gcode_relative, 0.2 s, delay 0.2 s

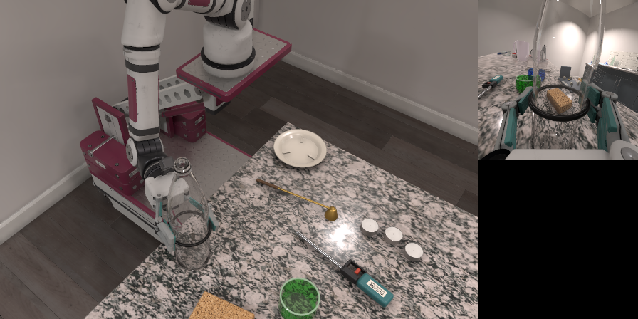R 622 -572 1024, 92 -38 -3, -37 -92 14, 82. Camera 986 -895 1752, -41 54 -74, 79 61 0

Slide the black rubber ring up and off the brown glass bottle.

G91 G1 X0.0 Y1.2 Z1.8 A3.3 B-1.4 C0.0 S69.8
